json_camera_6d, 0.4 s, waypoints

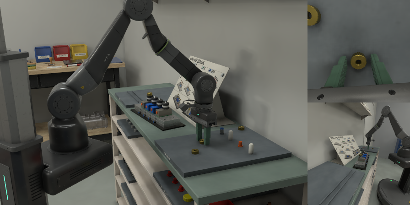R 191 144 1336, 2 96 28, -46 -23 86, 39. Base. Camera 548, -3 -96 -28
{"arm": {"position": [0.191, 0.144, 1.336], "rotation": [-0.886, 0.147, -0.439, -0.462, -0.234, 0.855], "gripper": 0.039}, "base": [0.000, 0.000, 0.000]}

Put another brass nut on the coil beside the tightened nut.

{"arm": {"position": [0.191, 0.144, 1.336], "rotation": [-0.890, 0.155, -0.428, -0.455, -0.237, 0.859], "gripper": 0.000}, "base": [0.000, 0.000, 0.000]}
